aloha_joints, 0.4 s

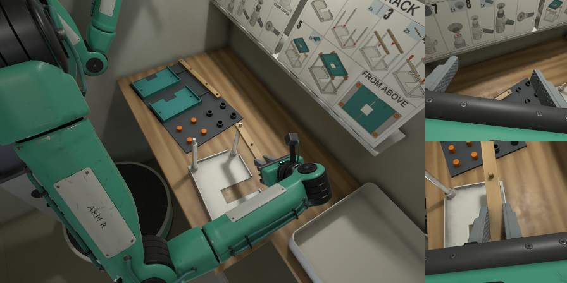R joints -1 43 7 92 88 -90 97, 479 -417 992, 11 70 -70, 99 -15 1, 21. L joints 15 -4 2 135 25 -93 157, 556 154 1233, 75 -45 -48, -54 -84 -6, 110. Torso joints 849. Base. Camera 137 -609 1610, 34 44 -83, 84 -54 6
[0.255, -0.065, 0.032, 2.349, 0.445, -1.625, 2.743, 1.00, -0.016, 0.749, 0.126, 1.612, 1.536, -1.572, 1.693, 0.19, 0.849, 0.000, 0.000, 0.000]

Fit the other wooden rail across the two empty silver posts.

[0.255, -0.065, 0.032, 2.350, 0.445, -1.626, 2.743, 1.00, -0.015, 0.750, 0.121, 1.613, 1.532, -1.574, 1.700, 0.33, 0.849, 0.000, 0.000, 0.000]
